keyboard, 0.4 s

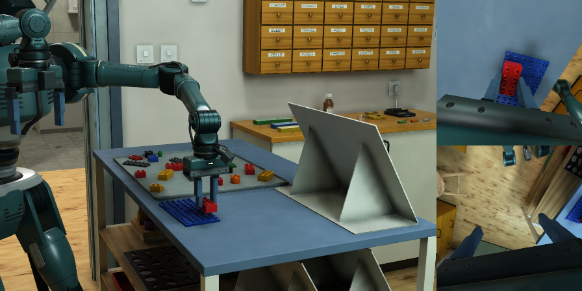R -382 217 1214, 0 100 0, 51 0 86, 110. L -30 459 1439, 0 100 0, -89 0 -46, 30. Base. Camera 503, 0 21 98, 100 0 0

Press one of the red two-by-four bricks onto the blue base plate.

L> f2 w1 x9
